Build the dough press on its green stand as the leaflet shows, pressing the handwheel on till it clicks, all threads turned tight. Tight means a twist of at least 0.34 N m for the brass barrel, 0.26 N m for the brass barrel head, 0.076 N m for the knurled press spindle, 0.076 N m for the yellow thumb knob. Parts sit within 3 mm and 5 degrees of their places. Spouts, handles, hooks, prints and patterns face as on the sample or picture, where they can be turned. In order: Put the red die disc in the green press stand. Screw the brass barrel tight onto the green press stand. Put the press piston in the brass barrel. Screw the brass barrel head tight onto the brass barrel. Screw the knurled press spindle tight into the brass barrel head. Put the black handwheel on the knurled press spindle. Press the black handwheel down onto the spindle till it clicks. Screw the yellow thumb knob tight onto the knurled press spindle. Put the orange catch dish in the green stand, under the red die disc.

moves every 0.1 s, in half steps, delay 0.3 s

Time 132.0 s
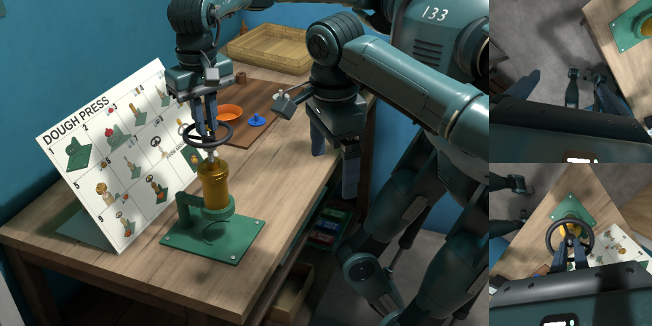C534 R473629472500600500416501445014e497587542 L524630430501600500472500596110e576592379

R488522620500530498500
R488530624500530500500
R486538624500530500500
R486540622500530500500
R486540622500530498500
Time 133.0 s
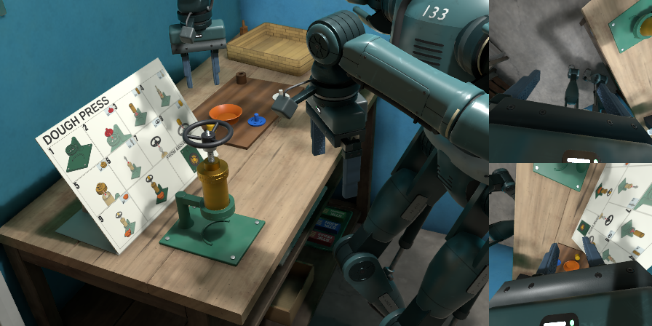C534 R467633526500600500401500489046e500592592 L524629431501600500472500596110e576592379

R488550616500528500500
R489562606502526500500
R491574588502522500500
R493582568500516500500
R495590546500510500500
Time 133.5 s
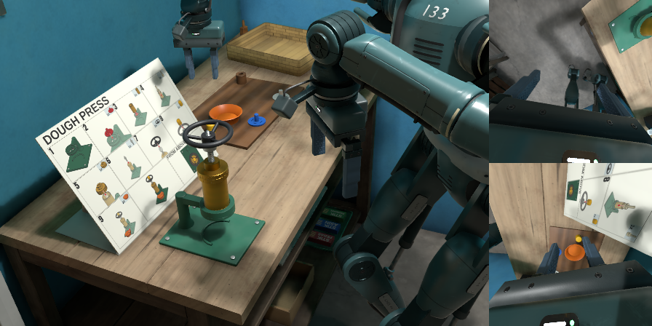C534 R464644557500600500401500516046e513597614 L524629431501600500472500596110e576592379

R496594530500506500500
R498596514
R500590506
R500570500
R500548500
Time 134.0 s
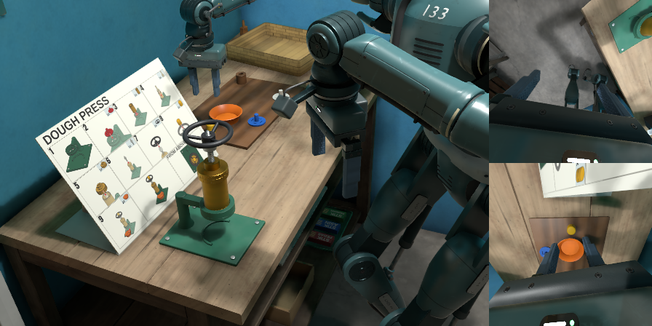C534 R462666573500600500404500529046e520603620 L524629431501600500472500596110e576592379

R500524500
hold
R500500500
hold
hold
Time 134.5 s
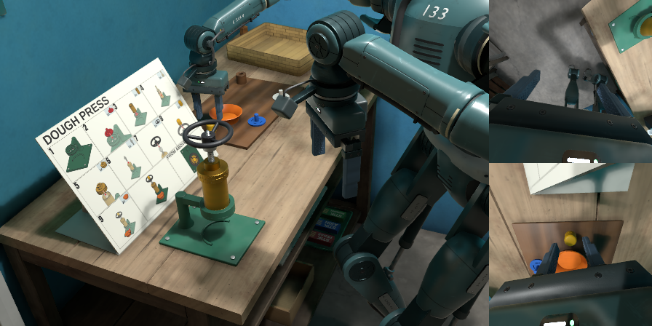C534 R462682574500600500404500529046e519608619 L524629431501600500472500596110e576592379

R500512500
R500524500e496502496
R500530502e494504494
R500528502e494504494
R502528500
R500522500
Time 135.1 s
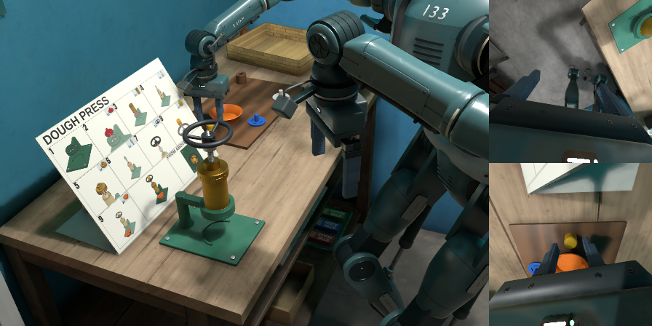C534 R462685574500600500404500529046e519609619 L524629431501600500472500596110e576592379

R500512500
R500504500
hold
R500500500502500500460
R500500500502500500460
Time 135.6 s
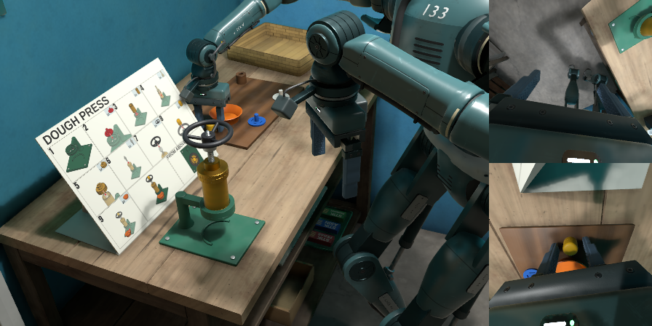C534 R462691574500600500404500529046e518610618 L524629431501600500472500596110e576592379

R500500500500500500460
hold
hold
hold
hold
hold
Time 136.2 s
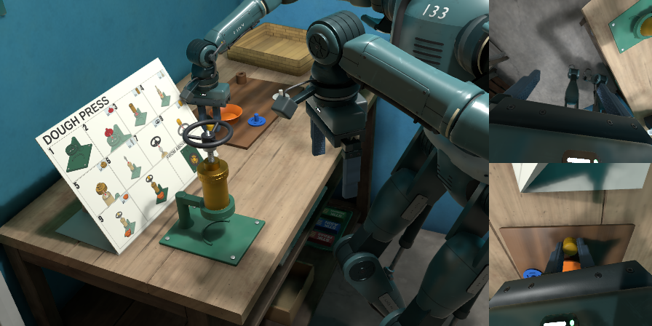C534 R462691574500600500404500529025e518610618 L524629431501600500472500596110e576592379

R500482500
R500458500
R500428498
R502408496500494500500
R504394486500478500500
R508390476500460498500
R513396462500436498500
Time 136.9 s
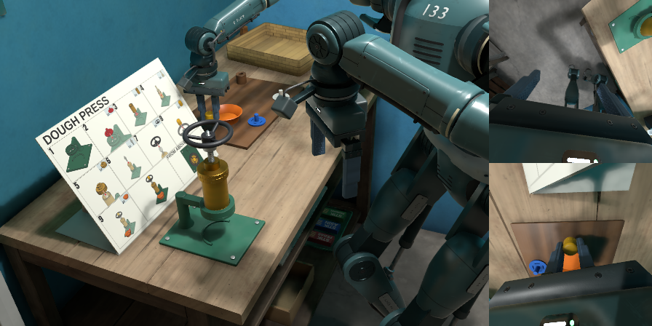C534 R462680574500600500404500529025e519608619 L524629431501600500472500596110e576592379

R515406450500416500500
R519424442500404500500e480474482 Le500502500
R521440442502402498500
R521454442502400498500
R519464440500398500500
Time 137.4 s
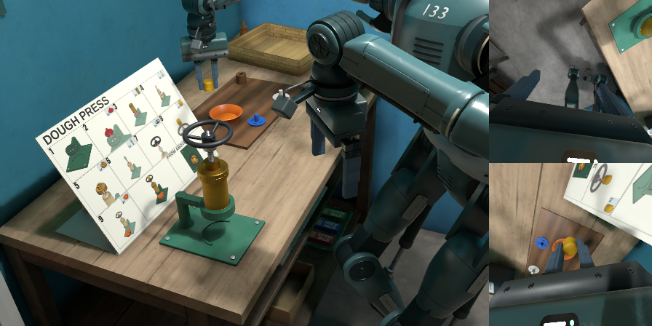C534 R465654565499600500403499477025e519601619 L524630431501600500472500596110e576592379

R519472440500398500500
R519476440500398500500
R519478440500398498500
R519478440500398498500e474486466
R517478440500398500500
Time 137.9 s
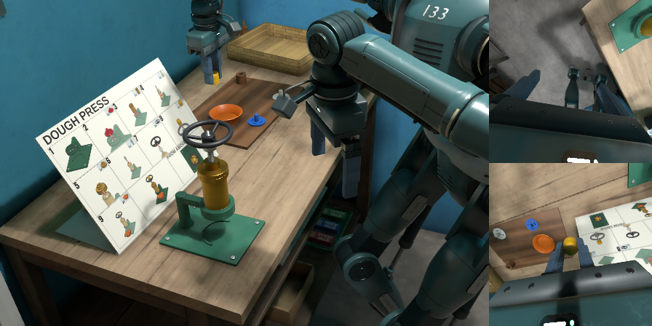C534 R470643550500600501458500409025e513597613 L524629431501600500472500596110e576592379

R515480440500396500500
R513480440500396500500
R511480440500398498500
R509480440500398500500
R507478440500396500500
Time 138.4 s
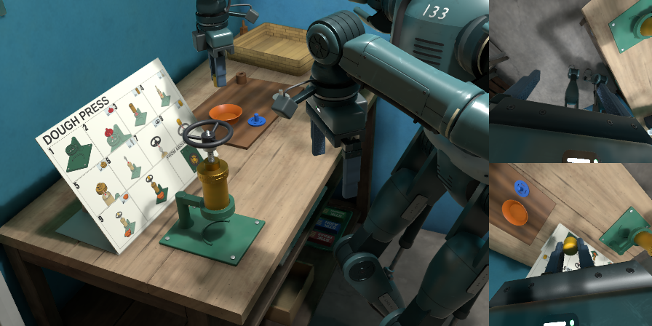C534 R475638535500600500548500412025e506595604 L524629431501600500472500596110e576592379

R505478440500398500500
R505478440500398500500e481486448
R503480440500398500500e483484446
R501480440500396500500
R499480438500396500500
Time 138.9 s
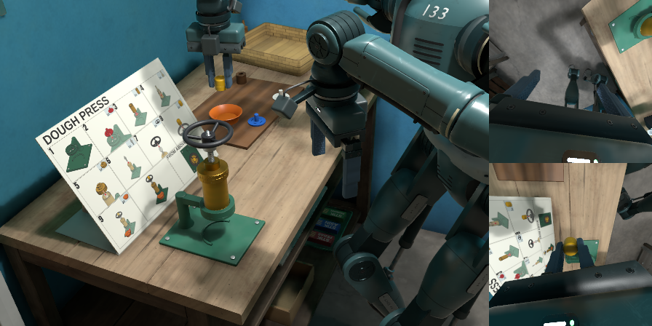C534 R477632519500600500599500484025e499593591 L524629431501600500472500596110e576592379

R497480438500396500500e491474442
R495478440500396500500e495468442
R493478440500396502500
R493480438500398502500
R493480438500398500500
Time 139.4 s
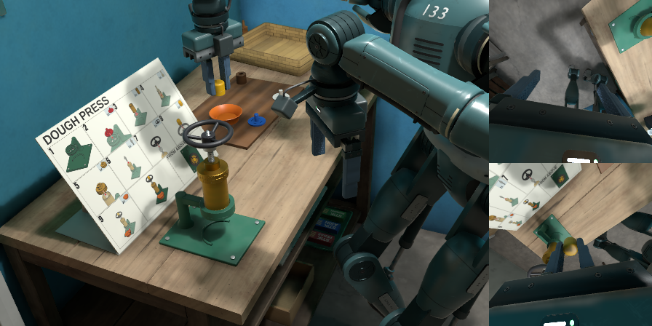C534 R477627503500600500572500569025e496589576 L524629431501600500472501596110e576592379

R493480438502396500500
R491482440500396500500e509470438
R491486440500396500500
R491490440500398502500
R493502440500398502500
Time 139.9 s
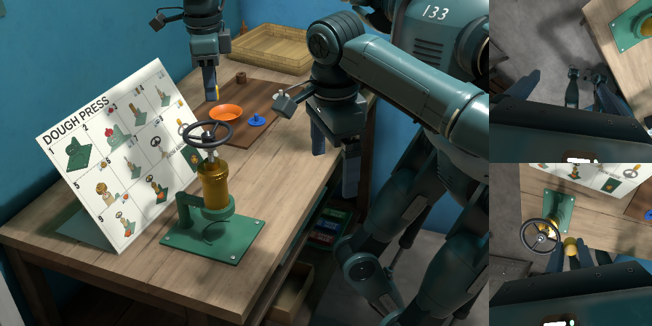C534 R475621487500600500488500599025e495585559 L524629431501600500472500596110e576592379

R493514444500406500500
R496528464500438500500
R498534486500474502500
R500524500
R500510502
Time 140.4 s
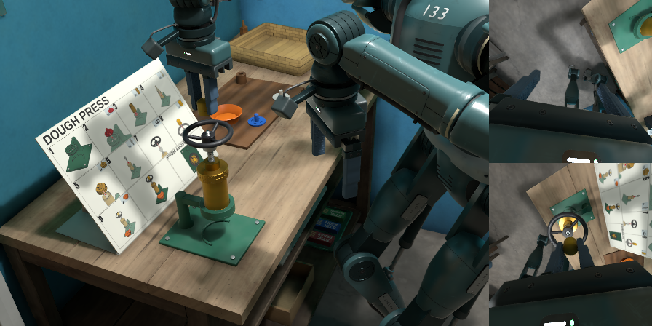C534 R473622472501600500417500556025e498583543 L524630430501600500472500596110e576592379

hold
hold
hold
R500508500
R502514498
R502518498
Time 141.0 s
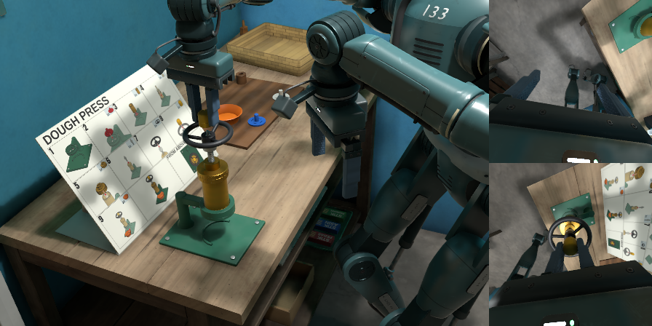C534 R473626472499600500414500551025e498585542 L524629431501600500472500596110e576592379

R500516500500498498500
R500514502
R500512500500508500500
R500508500500546500500
R500506500500588500500
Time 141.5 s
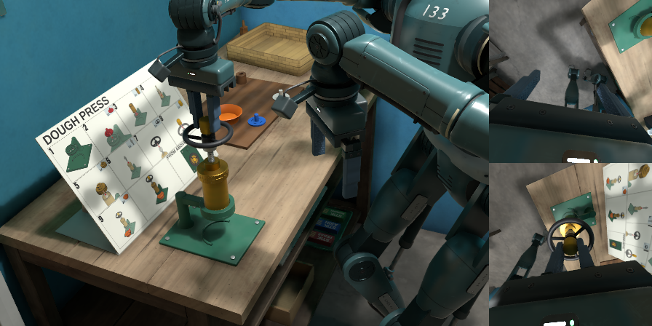C534 R473629472500600500414500551025e497587542 L524629431501600500472500596110e576592379

R500506500500612500500
R500506500500618500500
R500506500498618500500
R500506500500618500500
R500506500500618500500
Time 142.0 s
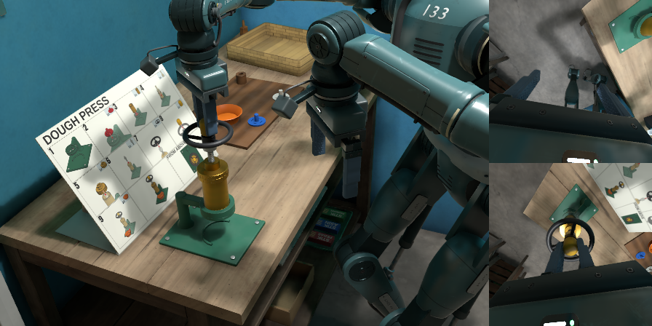C534 R473630472500600500459500591025e497587542 L524629431501600500472500596110e576592379

R500506500498616500500
R498506500498616500500
R498506500500618500500
R500506500500618500500
R500506500498618502500
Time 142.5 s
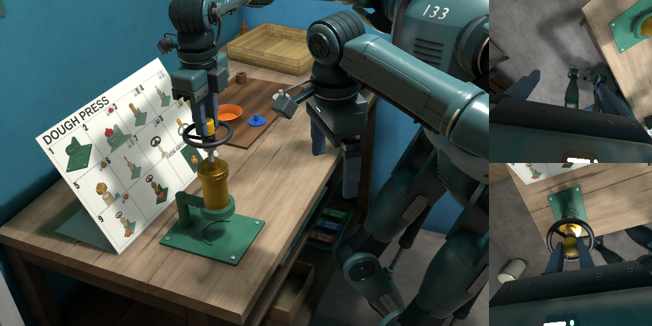C534 R473630472500600500557500582025e497586542 L524629431501600500472500596110e576592379

R500506500498618502500e500490504
R498506500500618500500
R498506500500618500500
R500506500500616500500
R500506500500616500500
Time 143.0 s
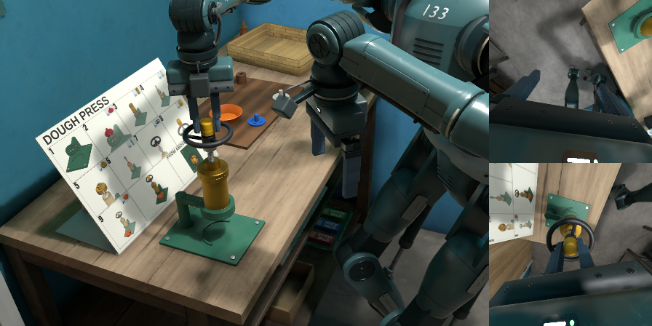C534 R473630472500600500600500493025e498585542 L524629431501600500472500596110e576592379

R500506500500618500500
R500506500500618502500
R500506500500618502500
R500506500500618500500
R500506500498618500500
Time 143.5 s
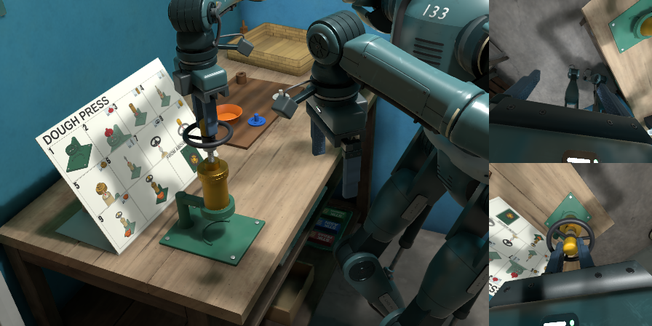C534 R473630472500600500545500411025e498583542 L524629431501600500472500596110e576592379

R500506500498618500500
R500506500498618500500e502488500
R500506500500618500500
R500506500498616500500
R500506500498616500500
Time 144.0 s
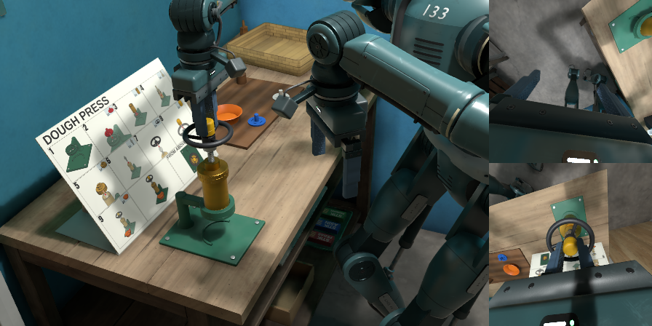C534 R473630472500600500446500416025e499581542 L524629431501600500472500596110e576592379

R500506500498610500500
R500506500500572500500
R500506500500530500500
hold
hold
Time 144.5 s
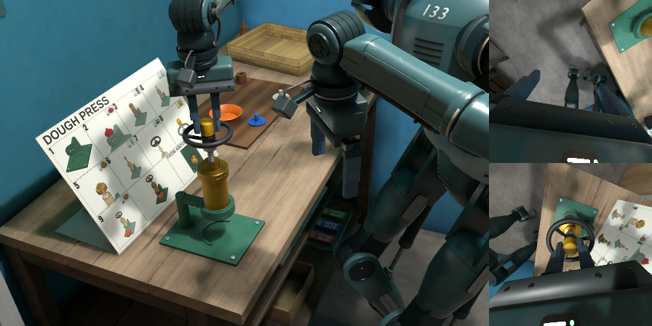C534 R473630472500600500400500498025e499578542 L524629431501600500472500596110e576592379

R500506500500500500511
hold
hold
R500498500
R500498500500492500500
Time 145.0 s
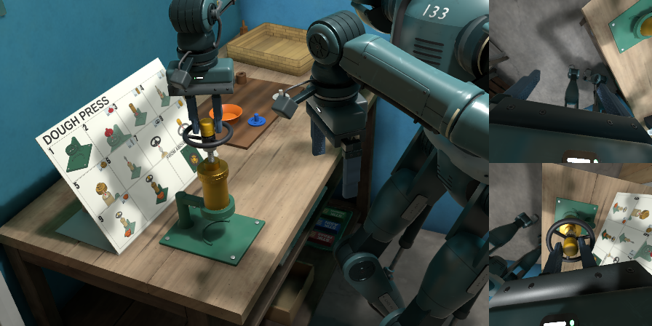C534 R473631472500600500400500504034e499578542 L524630431501600500472500596110e576592379

R500498500500454500500
R500500500502412500500
R500500500502390500500
R500500498500386500500
R500500500500384500500
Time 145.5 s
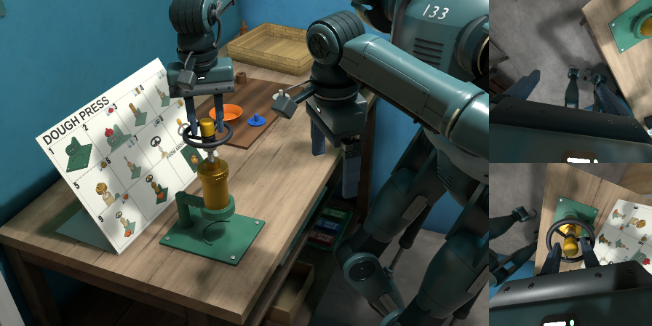C534 R473631472500600500402500483036e499578542 L524629431501600500472500596110e576592379

R500500500500382500500
R500500500500382500500
R500500500502384500500
R500502500502386500500
R500500500500384500500
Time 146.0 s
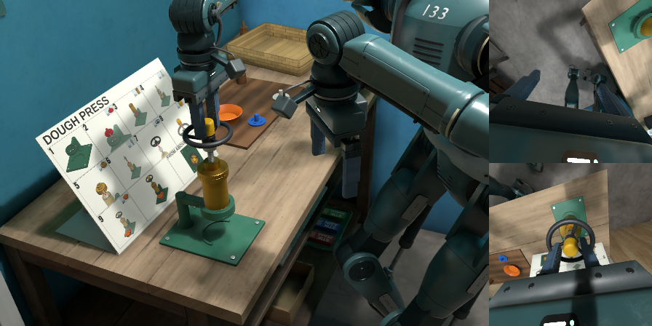C534 R473631472500600500464500407036e499581542 L524629431501600500472500596110e576592379

R500500500500384500500
R500500500500384500500
R500500500502384500500
R500500500502384500500
R500500500500384500500
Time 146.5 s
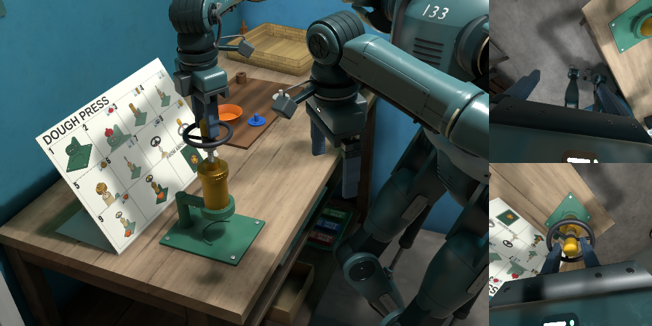C534 R473631472500600500562500421036e498583542 L524629431501600500472500596110e576592379

R500500500500384500500
R500500500500384500500
R500500498502384500500
R500500500502384500500
R500500500502384500500
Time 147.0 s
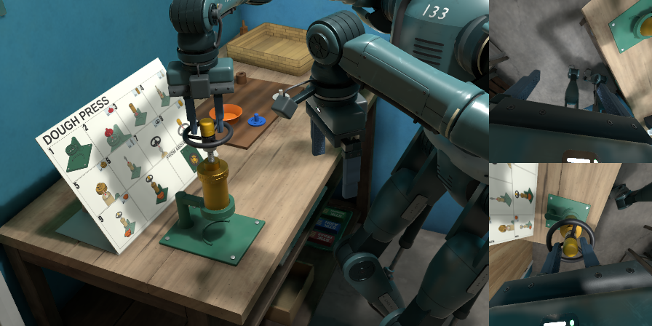C534 R473631472500600500599500512036e498585542 L524629431501600500472500596110e576592379

R500500502500384498500
R500500500500384498500
R500500500500384500500
R500500500502384500500
R500500500502384500500
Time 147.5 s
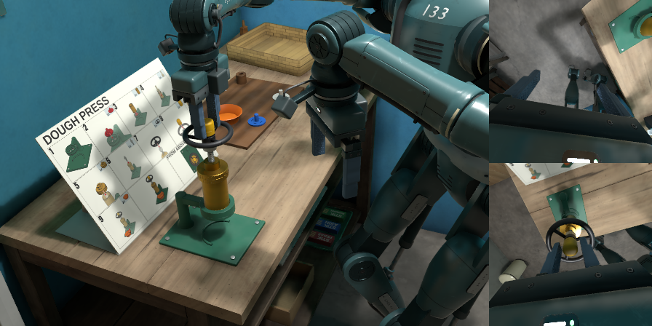C534 R473631472500600500540500592036e497586542 L524629431501600500472500596110e576592379

R500500500502384500500
R500500500500384500500
R500500500500392500500
R500500500500430500500
R500500500502472500500
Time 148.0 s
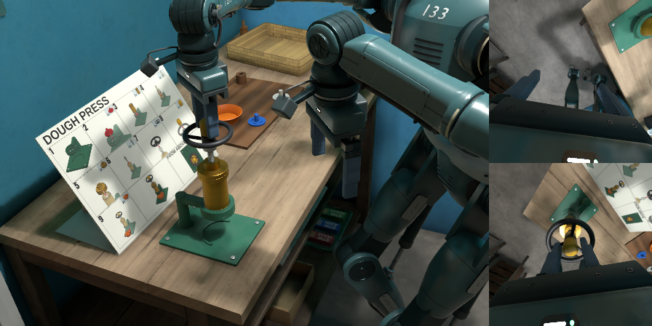C534 R473631472500600500442500581036e497588542 L524629431501600500472500596110e576592379

hold
R500500500500500500464
hold
hold
hold
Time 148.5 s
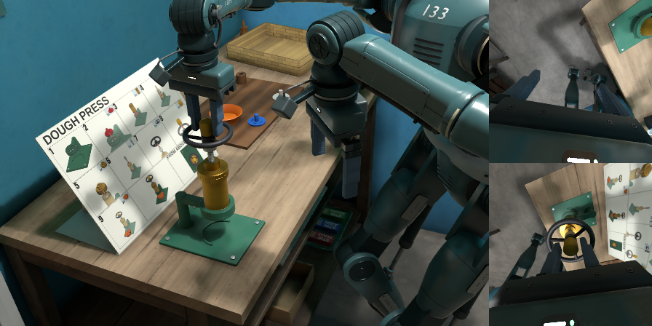C534 R473631472500600501414500551035e497588542 L524629430501600500472500596110e576592379

R500500500500508500500
R500500500500546500500
R500500500500588500500
R500500500500612500500
R500500500498616500500
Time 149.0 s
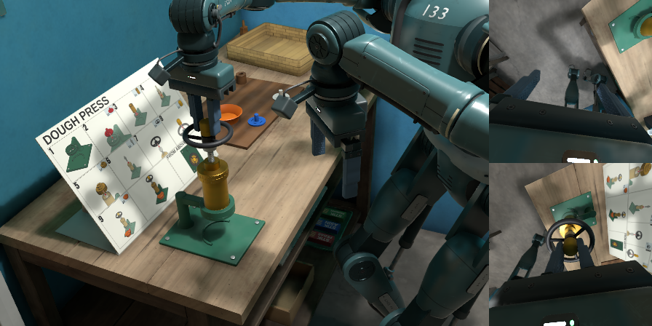C534 R473631472500600500416500555025e497588542 L524629431501600500472500596110e576592379

R500500500498618500500
R500500500500616500500
R500500500500616502500
R500500500498618502500e500488502
R500500500498618502500
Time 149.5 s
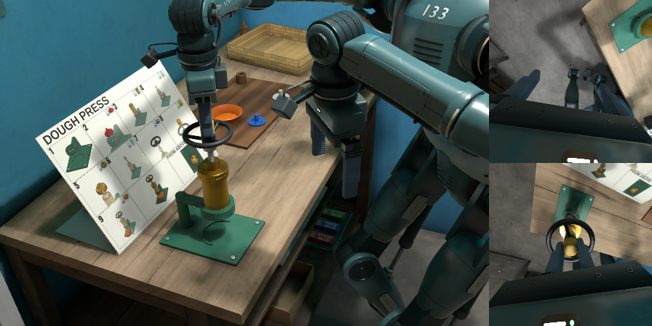C534 R473631472500600500500500600025e497587542 L524629431501600500472500596110e576592379

R500500500498618500500
R500500500498616500500
R500500500498616502500
R500500500498616502500
R500500500498618502500
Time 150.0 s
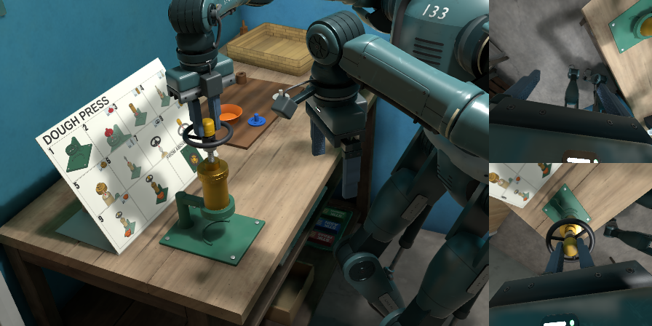C534 R473631472501600500586499550025e498585542 L524630430501600500472500596110e576592379

R500500500500618502500
R500500500500616502500
R500500500500616502500
R500500500500618502500
R500500500500618500500
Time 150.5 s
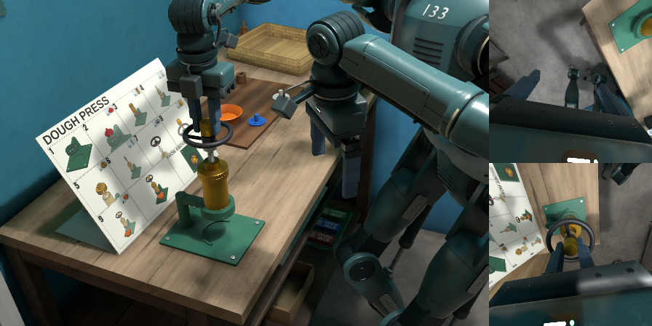C534 R473631472501600500587500451025e498584542 L524630431501600500472500596110e576592379

R500500500500616500500
R500500500500616500500e504486500
R500500500500616500500
R500500500500618500500
R500500500500618500500
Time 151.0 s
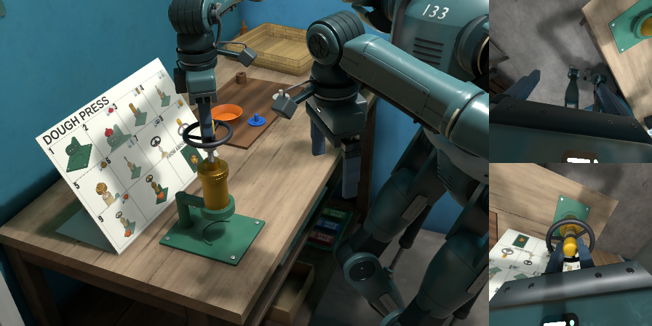C534 R473631472500600500502500400025e498583542 L524629431501600500472500596110e576592379

R500500500500618502500
R500500500500616502500
R500500500498616500500
R500500500498610500500
R500500500500572500500
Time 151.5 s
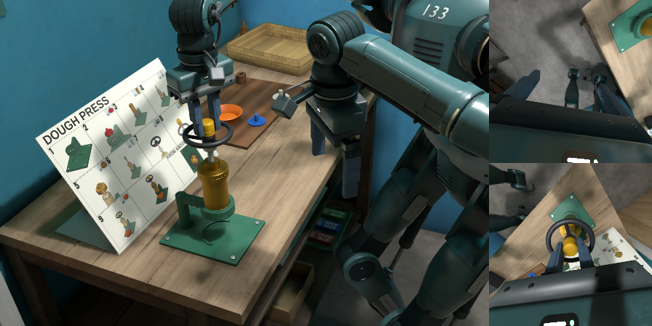C534 R473631472500600500415500448025e499580542 L524629431501600500472500596110e576592379

hold
R500500500500504502500
hold
hold
R500500500500500500511
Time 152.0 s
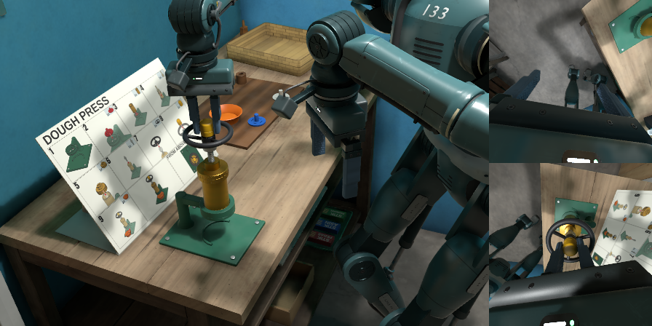C534 R473631472501600500400500508025e499578542 L524629431501600500472500596110e576592379

hold
hold
hold
R500500500500492502500
R500500500500454500500
R500500500500412500500
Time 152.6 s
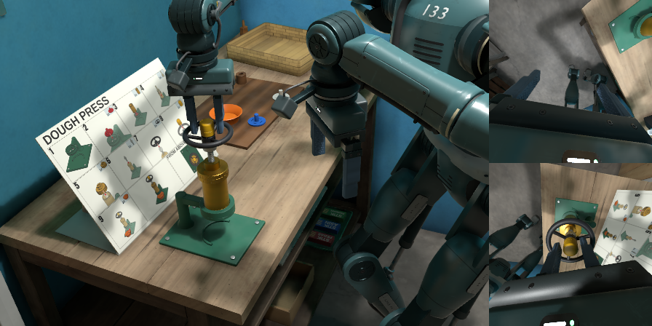C534 R473631472501600500400501508036e499578542 L524629431501600500472500596110e576592379

R500500500500388500500
R500502500502384500500
R500500500502382500500
R500500500502384500500
R498500500500384500500
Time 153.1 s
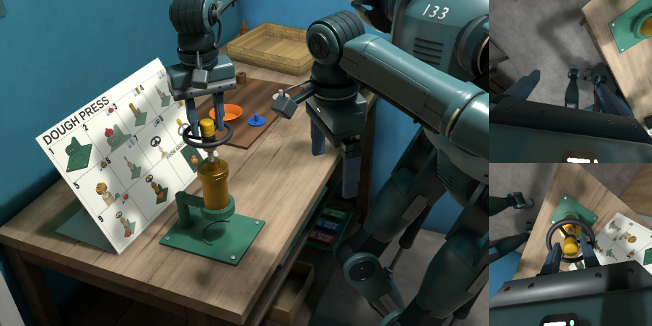C534 R473631472500600500409500458036e499579543 L524629431501600500472500596110e576592379

R500502500500382500500
R500500500500382500500
R500500500502384500500
R500500500502384500500
R500500500500384500500
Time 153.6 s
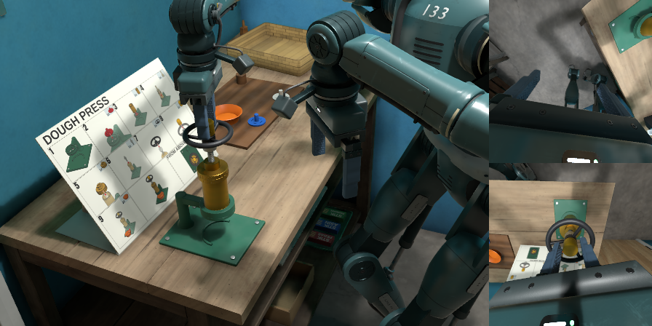C534 R473631472500600500491500400036e498582542 L524629431501600500472500596110e576592379

R500500500500382500500
R500500500502382500500
R500500500502382500500
R500500500502382500500
R500500500500384498500
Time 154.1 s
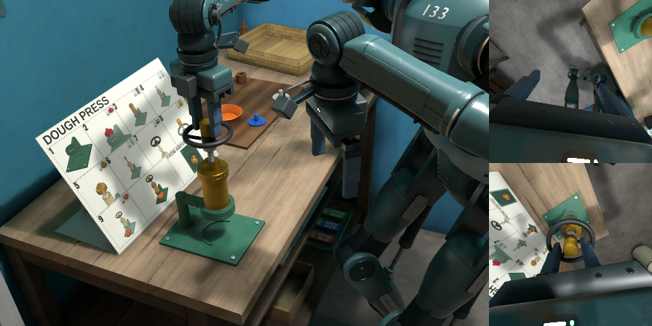C534 R473631472500600500581500442036e498584543 L524629431501600500472500596110e576592379

R500500500500384498500
R500500500500382500500
R500500500502382500500
R500500500502382500500
R500500500500384500500
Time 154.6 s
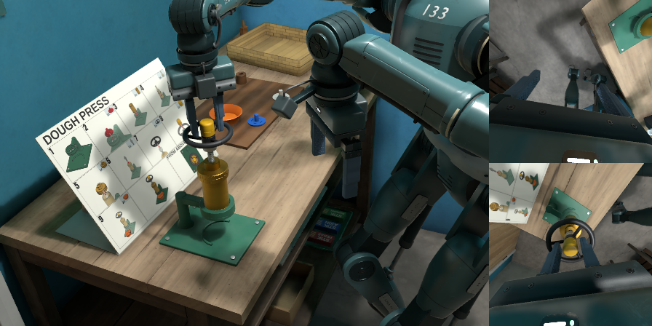C534 R473631472500600500591500541036e497586542 L524629431501600500472500596110e576592379

R500500500500384500500
R500500500500384500500
R500502500502382500500
R500502500502382500500
R500500500502384500500
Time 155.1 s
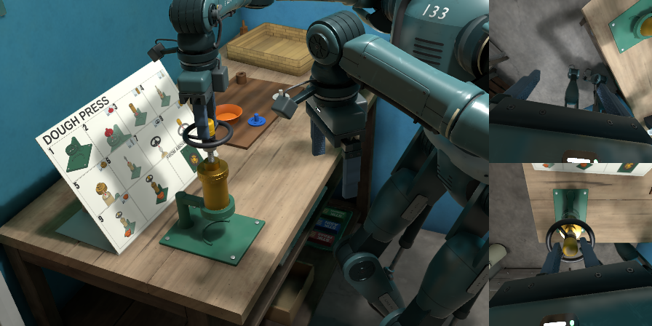C534 R473631472500600500511500599036e497587542 L524629431501600500472500596110e576592379

R500498500500392500500
R500500500500428500500
hold
hold
R500500500500500500464
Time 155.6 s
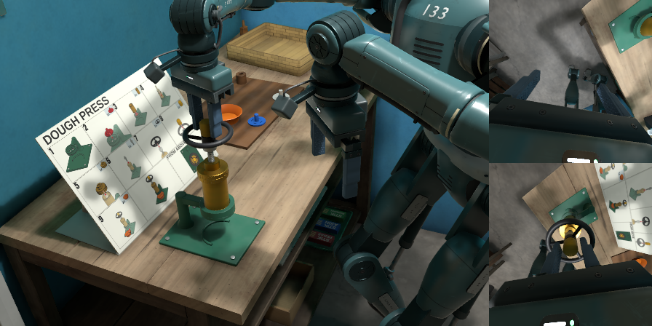C534 R473631472500600500421500561036e497588542 L524629431501600500472500596110e576592379

hold
hold
hold
R500500500500508500500
R500500500500546500500
